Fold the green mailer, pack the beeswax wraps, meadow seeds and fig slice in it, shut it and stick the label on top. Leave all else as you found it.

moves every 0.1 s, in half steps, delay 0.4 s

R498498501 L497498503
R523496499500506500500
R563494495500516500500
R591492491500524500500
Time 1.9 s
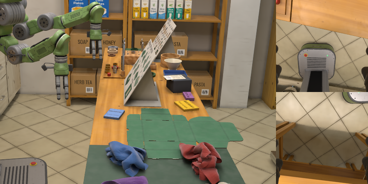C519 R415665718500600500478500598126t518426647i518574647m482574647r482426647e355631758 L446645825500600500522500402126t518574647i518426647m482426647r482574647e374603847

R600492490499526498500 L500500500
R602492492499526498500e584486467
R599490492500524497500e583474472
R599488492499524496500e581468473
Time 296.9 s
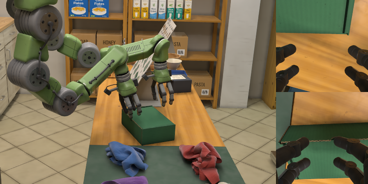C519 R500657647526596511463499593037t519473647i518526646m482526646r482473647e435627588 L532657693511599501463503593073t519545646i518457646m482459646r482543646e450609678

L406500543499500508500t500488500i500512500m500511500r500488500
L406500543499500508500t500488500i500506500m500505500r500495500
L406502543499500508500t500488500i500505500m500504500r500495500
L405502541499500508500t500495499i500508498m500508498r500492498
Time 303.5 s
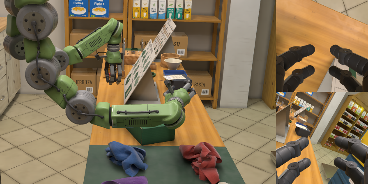C519 R548631635521496598582446480037t519473647i518527646m482527646r482473647e458628574 L476651722500600500462500593022t519519647i518481646m482481647r482519647e415616684

R491518425479488481500
R490516431480488482500
R490514441483488485500
R491512448486490489500
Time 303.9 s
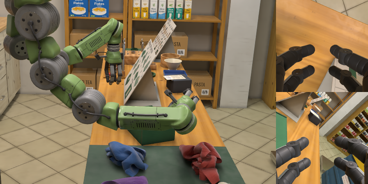C519 R548637617511513599569428502037t519473647i518527646m482527646r482473647e465624568 L476651722500600500462500593022t519519647i518481646m482481647r482519647e415616684

R490510456487492490500
R491508466489494493500
R494504477493496495500
R496500488
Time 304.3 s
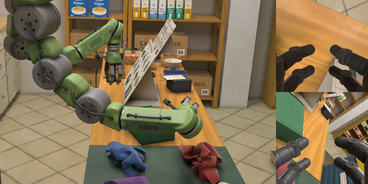C519 R546642602505525597559421517037t519473647i518527646m482527646r482473647e468621562 L476651722500600500462500593022t519519647i518481646m482481647r482519647e415616684

R496500495
R497498500497500500500
hold
hold
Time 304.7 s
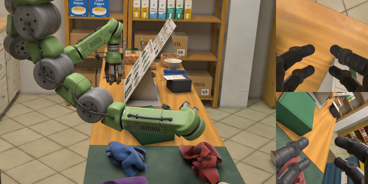C519 R545644594503531595553419525037t519473647i518527646m482527646r482473647e470620559 L476651722500600500462500593022t519519647i518481646m482481647r482519647e415616684

hold
R497498500
hold
R497498503
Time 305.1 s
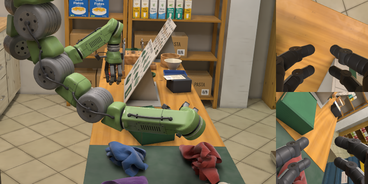C519 R544644594502533595553419526037t519473647i518527646m482527646r482473647e470620559 L476651722500600500462500593022t519519647i518481646m482481647r482519647e415616684

hold
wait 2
R497498500 B501503501
B503511505
B507524512
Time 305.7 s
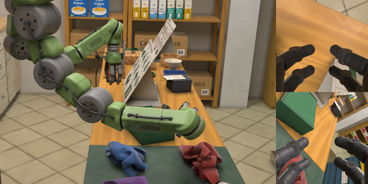C519 R544644594502533594553419526037t519473647i518527646m482527646r482473647e470620559 L476651722500600500462500593022t519519647i518481646m482481647r482519647e415616684

B510538519
B513549524
L494504515497500500500 B515557527
B517561529
L497498497 B517561530
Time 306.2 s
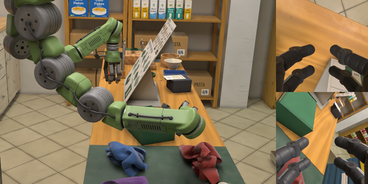C519 R544644602500532595552419527037t519473647i518527646m482527646r482473647e470620571 L473650729500600501460499592022t519519647i518481646m482481647r482519647e412616694

B515557528
B513551525
B511542520
B508529515
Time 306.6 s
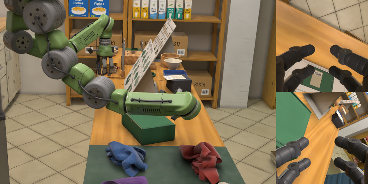C519 R541644637494533594550419532037t519473647i518527646m482527646r482473647e470620595 L462651758500600500454500589022t519519647i518481646m482481647r482519647e404616715

B504515508
B504505504
R503500487503500500500 B511502503
B522504506
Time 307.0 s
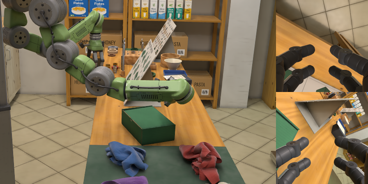C519 R536644671487533593548419535037t519473647i518527646m482527646r482473647e468620623 L448651786500600500448500585022t519519647i518481646m482481647r482519647e394616737

B533506510
B541509514
B547511516
B550512516
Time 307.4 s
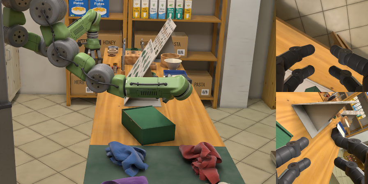C519 R536643677485532594547419535037t519473647i518527646m482527646r482473647e469620630 L445650790500600500446500584022t519519647i518481646m482481647r482519647e392616743

B551511516
B548510516
B544509515
B536508512
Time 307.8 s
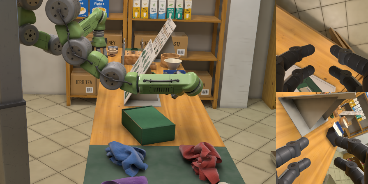C519 R549644699481532593546419537037t519473647i518527646m482527646r482473647e486620650 L454651808500600500443500582022t519519647i518481646m482481647r482519647e404616759

B527506509
B517504506
hold
hold
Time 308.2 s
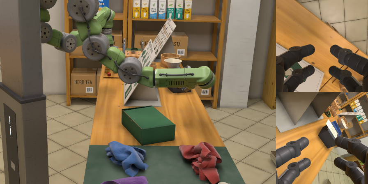C519 R562644720477532592544419539037t519473647i518527646m482527646r482473647e500620668 L462651825500600500439500579022t519519647i518481646m482481647r482519647e414616773

hold
hold
hold
hold
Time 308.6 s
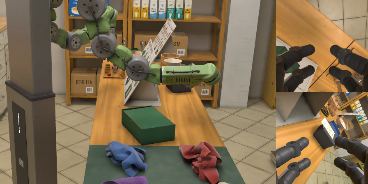C519 R566644728476532591543419540037t519473647i518527646m482527646r482473647e503620672 L465651831500600500438500578022t519519647i518481646m482481647r482519647e416616777

hold
hold
hold
R489502534
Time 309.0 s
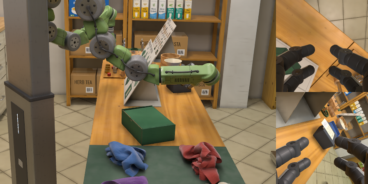C519 R565644726476532592543419540037t519473647i518527646m482527646r482473647e503620672 L464650830500600500438500578022t519519647i518481646m482481647r482519647e416616777

R484508572
R483514594
R485514595500502500500
R483512594
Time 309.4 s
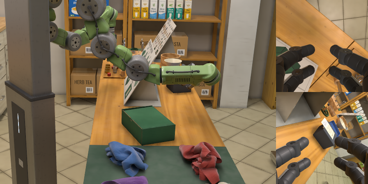C519 R566644727476532592543419540037t519473647i518527646m482527646r482473647e503620672 L464651830500600500438500578022t519519647i518481646m482481647r482519647e416616777

R481512590
R480512589
R477512589
R474514588
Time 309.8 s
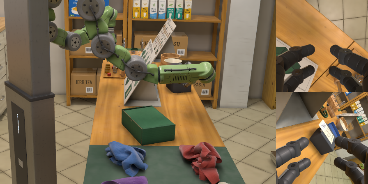C519 R563646744476532592544419540037t519473647i518527646m482527646r482473647e502622679 L464651830500600500438500578022t519519647i518481646m482481647r482519647e416616777

R470514586499504498500
R463516584
R456516582
R453518579
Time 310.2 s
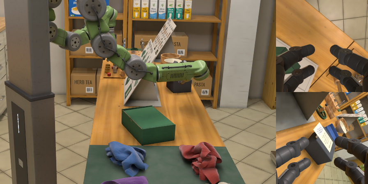C519 R559650765476532592544419540037t519473647i518527646m482527646r482473647e500623688 L464651830500600500438500578022t519519647i518481646m482481647r482519647e416616777

R456516572
R471510547
hold
hold
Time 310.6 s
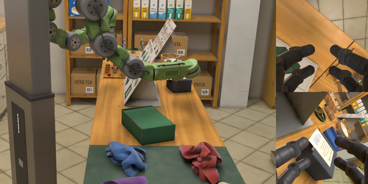C519 R552654783477533592544419540037t519473647i518527646m482527646r482473647e495624694 L464651830500600500438500578022t519519647i518481646m482481647r482519647e416616777

R497498497
R497502500
R489524509500498500500
R481548515
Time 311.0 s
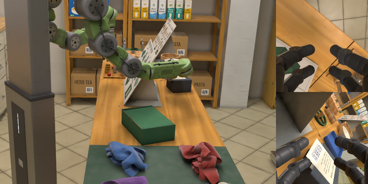C519 R547656791477533592544419540037t519473647i518527646m482527646r482473647e494625696 L464651830500600500438500578022t519519647i518481646m482481647r482519647e416616777

R481556521500498500500
R486548524502498499500
R494528528
R500510528
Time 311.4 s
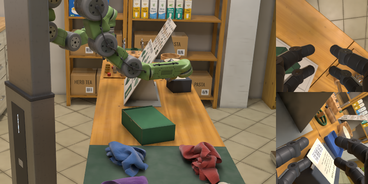C519 R546658791477533592544419540037t519473647i518527646m482527646r482473647e494625697 L464651830500600500438500578022t519519647i518481646m482481647r482519647e416616777

R504498530
R503498529
R501498517
hold
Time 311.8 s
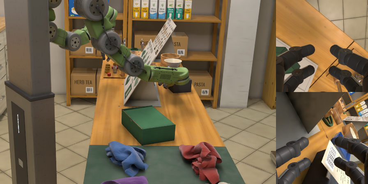C519 R544668797475532592543419540037t519473647i518527646m482527646r482473647e497623700 L464651830500600500438500578022t519519647i518481646m482481647r482519647e416616777

hold
hold
hold
Rt500503500i500497500m500498500r500503500
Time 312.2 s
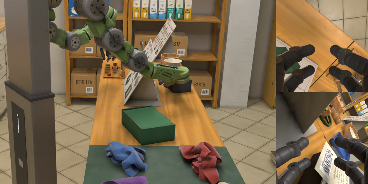C519 R545668803476532592543419540037t519473647i518527646m482527646r482473647e500620705 L464651830500600500438500578022t519519647i518481646m482481647r482519647e416616777

Rt500505500i500495500m500495500r500505500
Rt500505500r500505500
Rt500505500i500495500m500495500r500505500
Rt500505500i500495500m500495500r500505500
Rt500505500i500495500m500495500r500505500
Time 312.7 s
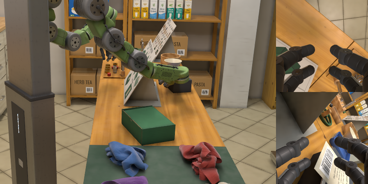C519 R545668803476532592543419540034t519475647i518526646m482526646r482475647e500620705 L464651830500600500438500578022t519519647i518481646m482481647r482519647e416616777

Rt500505500i500495500m500495500r500505500
Rt500505500i500495500m500495500r500506500
Rt500505500i500495500m500495500r500506500
Rt500505500i500495500m500495500r500506500
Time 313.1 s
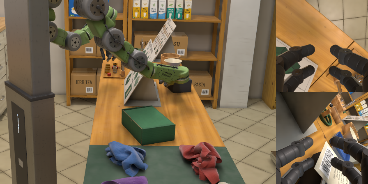C519 R545668803476532592543419540022t519482647i518520647m482520646r482481647e500620705 L464651830500600500438500578022t519519647i518481646m482481647r482519647e416616777

Rt500505500i500495500m500495500r500506500
Rt500505500i500495500m500495500r500506500
Rt500505500i500495500m500495500r500506500
Rt500504500i500495500m500495500
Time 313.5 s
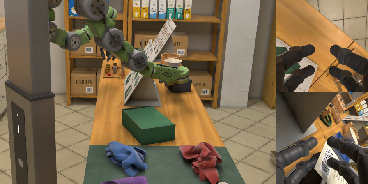C519 R545668803476532592543419540011t519487647i518515647m482515646r482486647e500620705 L464651830500600500438500578022t519519647i518481646m482481647r482519647e416616777

Rt500501500i500499500m500499500r500502499
Rt500507496i500488494m500488494r500513493
Rt500518489i500474484m500473484r500528483
Rt500521487i500470480m500469480r500532479
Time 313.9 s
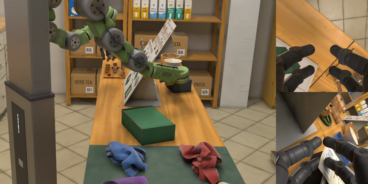C519 R545668803476532592543419540000t519494647i518509647m482510647r482493647e500620705 L464651830500600500438500578022t519519647i518481646m482481647r482519647e416616777

Rt500513493i500480489m500478488r500522487
R499498498t500505497i500490495m500488494r500512494
R500488497t500499500i500499500m500497499r500503499
R500476497t500499499i500499499
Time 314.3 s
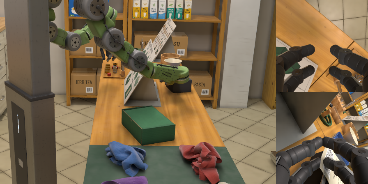C519 R545668803476532592543419540000t519496646i518506646m482508646r482494646e500620705 L464651830500600500438500578022t519519647i518481646m482481647r482519647e416616777

R503466497i500499499
R506460501m500496498r500503498
R511456501
R514458501
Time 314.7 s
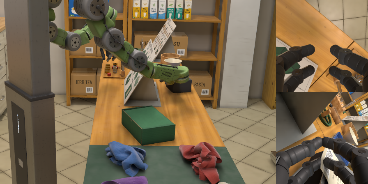C519 R545666803476532592543419540000t519494646i518507646m482508646r482496646e499620704 L464651830500600500438500578022t519519647i518481646m482481647r482519647e416616777

R519456505
R523456507
R526456507t500502500
R529456507
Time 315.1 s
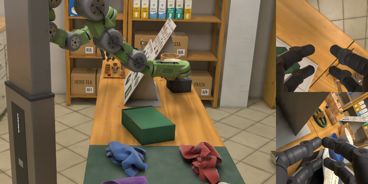C519 R546660803476532592543419540000t519493645i518507645m482508646r482495646e499620704 L464651830500600500438500578022t519519647i518481646m482481647r482519647e416616777

R532454508i500498500
R535450508i500497499
R535450508
R532452508
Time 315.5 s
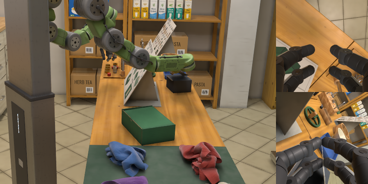C519 R551651805476532592543419540000t519493645i518507645m482508646r482495646e503616706 L464651830500600500438500578022t519519647i518481646m482481647r482519647e416616777

R518470503t500502499
hold
hold
R496496498500500500500
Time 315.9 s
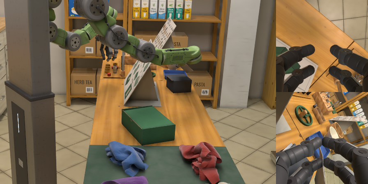C519 R560640807476532592543419540000t519494646i518507646m482508646r482495646e511606709 L464651830500600500438500578022t519519647i518481646m482481647r482519647e416616777

hold
R499498498t500503500i500496499m500496499r500504499
hold
hold
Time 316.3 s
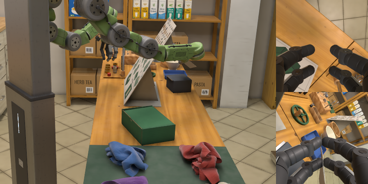C519 R562638807476532592543419540000t519494646i518507646m482508646r482495646e512605709 L464651830500600500438500578022t519519647i518481646m482481647r482519647e416616777

Rr500504498
hold
hold
B496499496
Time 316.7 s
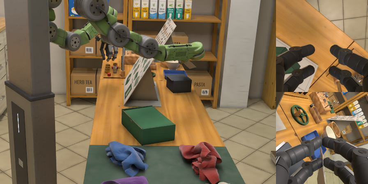C519 R562638807476532591543419540000t519494646i518507646m482508646r482495646e512605710 L464651830500600500438500578022t519519647i518481646m482481647r482519647e416616777

B484496487
B469493475
B455490464
B446489456
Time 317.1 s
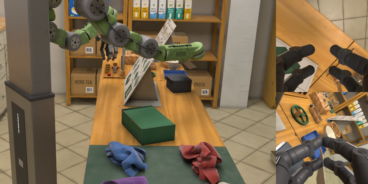C519 R562638807476532591543419540000t519494647i518507646m482508646r482495646e512605709 L464651830500600500438500578022t519519647i518481646m482481647r482519647e416616776

Rt500502498i500497498 B443488454
B445489456
B453490462
Rt500502499 B465493471
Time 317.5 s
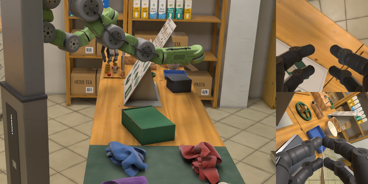C519 R562639790481533593546419538000t519495647i518507646m482508646r482495646e504606694 L466652819500600499443500582022t519519647i518481646m482481647r482519647e413616767

B481496483
B492495490
Ri500496499 B494485484
B488471470
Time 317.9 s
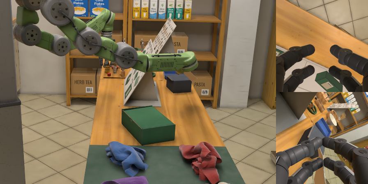C519 R554637746495532595550419530000t519494646i518507646m482508646r482495646e486604661 L463650789500600501455500589022t519519647i518481646m482481647r482519647e406616746

B481459457
B478453450
B478454452
B483464461
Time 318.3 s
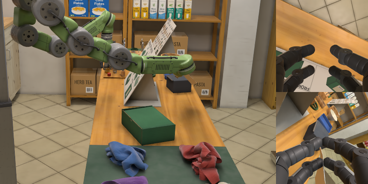C519 R555638739498533594551419529000t519494646i518507646m482508646r482495646e484604654 L465651784500600499458501591022t519519647i518481646m482481647r482519647e406616742

B489478476
hold
hold
hold
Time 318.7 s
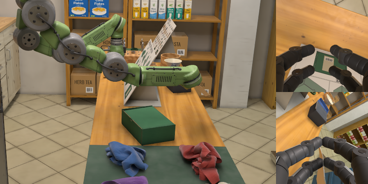C519 R562637692511531594555419521000t519494646i518507646m482508646r482495646e479606620 L479650749500600501471499596022t519519647i518481646m482481647r482519647e414616718

hold
hold
hold
hold
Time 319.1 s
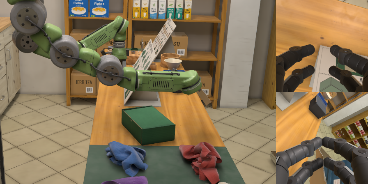C519 R562638680514532594555419519000t519494646i518507646m482508646r482495646e478604611 L482651741500600500475500597022t519519647i518481646m482481647r482519647e417616711

hold
hold
hold
hold
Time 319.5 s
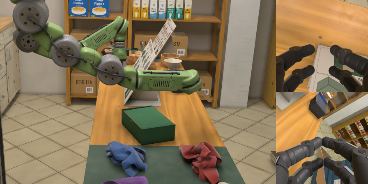C519 R563638680514532594555419519000t519494646i518507646m482508646r482495646e477605611 L482651740500600500475500597022t519519647i518481646m482481647r482519647e416616711

hold
hold
hold
hold
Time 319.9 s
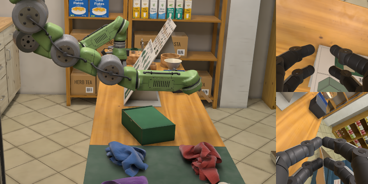C519 R563638681514532594555419520000t519494646i518507646m482508646r482495646e478605611 L482651741500600500475500597022t519519647i518481646m482481647r482519647e416616711

hold
hold
hold
hold
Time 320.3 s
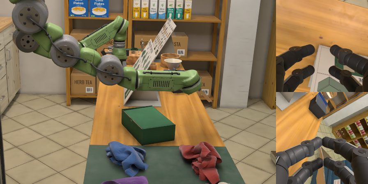C519 R562638680514532594555419519000t519494646i518507646m482508646r482495646e478605611 L482651740500600500475500597022t519519647i518481646m482481647r482519647e416616711

R491498495499498498500 L498498494
R463504483497490493500 L506502469500498500500
R433510472493480485500 L516508443500496500500
R417514464491474479500 L520510430500494500500
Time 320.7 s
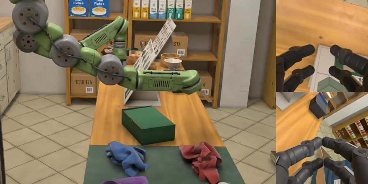C519 R563638680514532594555419519000t519494646i518507646m482508646r482495646e478605611 L482651741500600500475500597022t519519647i518481646m482481647r482519647e416616711

R414510464491472479500 L519508428500494500500
R415512466489470480500 L522510428500494500500
R415514466489470480500 L524510431499494498500
R417514467489470480500 L529508435499496498500
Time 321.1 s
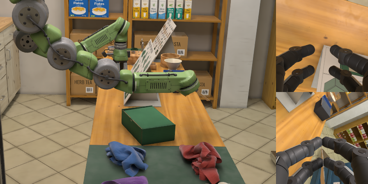C519 R556639677510534593550417525000t519494646i518507646m482508646r482495646e473610609 L484652735500600500473500596022t519519647i518481646m482481647r482519647e417617709

R415514469490470482500i500497498 L535504435499496498500
R414512467491470479500 L539502437499496498500
R415512466491470479500i500497499 L542502440499494498500
R415512466490472482500 L543502442
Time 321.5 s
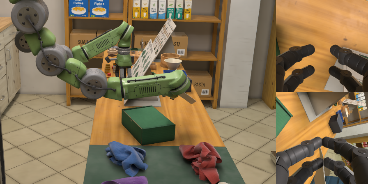C519 R536643669496542591528413542000t519494646i518507646m482508646r482495646e460620605 L490654718500600500468500595022t519519647i518481646m482481647r482519647e420620703

R414514467490470482500 L543502442499496498500
R414514467489470480500 L542500440499496498500
R421512469490472482500 L538500446499496498500
R449506482494482489500 L523500465
